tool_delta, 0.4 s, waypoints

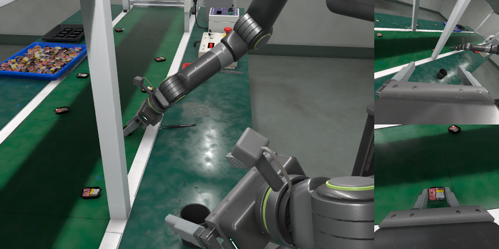R -186 625 1030, -70 70 13, 18 0 98, 43. L 26 323 378, -54 44 72, 67 -29 68, 110. Camera 1400, 0 51 86, 100 0 0

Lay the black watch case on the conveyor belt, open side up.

R500500500500500500523 L500500500500500500500
